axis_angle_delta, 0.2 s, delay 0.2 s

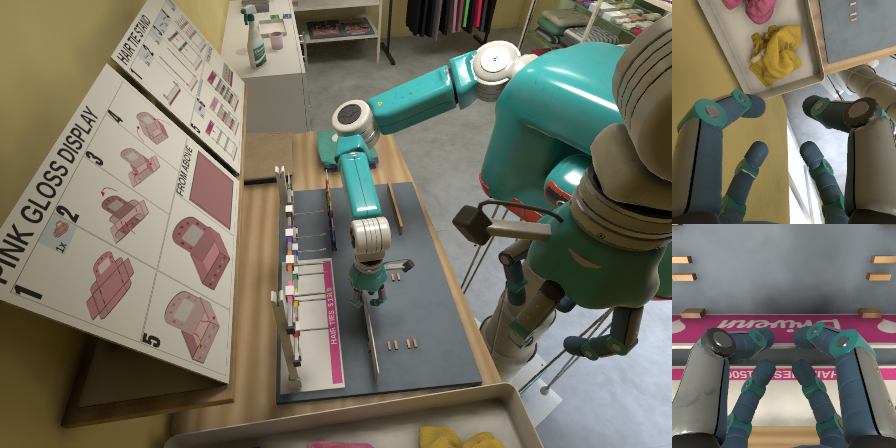R 427 -198 93, 1 0 -100, 96 27 1, 24, tips 0 -19 123, 19 0 123, 0 18 123, -19 0 123. L 503 141 552, 0 0 -100, 0 -100 0, 42, tips 0 28 123, 28 0 123, 0 -28 123, -28 0 123. Base. Camera 750 185 861, -37 -58 -72, -82 57 -3

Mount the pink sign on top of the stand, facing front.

right position: -0.1 0.0 -2.3; rotation: 0.45 0.68 0.58 0.5; gripper: 2.5; thumb: 0.0 0.0 0.0; index: 0.0 0.0 0.0; middle: 0.0 0.1 0.0; ring: 0.0 0.0 0.0
left position: 0.0 0.0 0.0; gripper: 4.2; index: 0.1 0.0 0.0; middle: 0.0 -0.1 0.0; ring: -0.1 0.0 0.0
base: 0.0 0.0 0.0
